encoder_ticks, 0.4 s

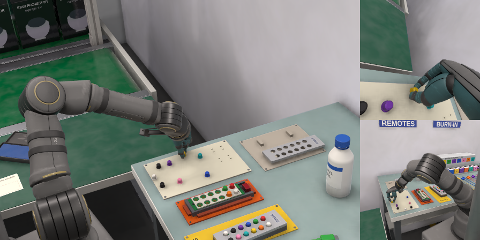R joints 100 -47 107 114 97 48 -83, 480 211 13, 1 1 -100, 77 63 2, 2, tips 12 29 105, 13 49 106, 6 37 61. Torso joints 495. Base. Camera -159 -921 965, 41 73 -55, 84 -53 -8
3182,1509,3266,3348,3152,2594,1101,2,12,29,105,13,49,106,6,37,61,495,0,0,2048

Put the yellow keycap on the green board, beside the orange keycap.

3152,1545,3204,3345,3078,2617,1147,0,13,32,104,13,47,105,6,37,61,495,0,0,2048
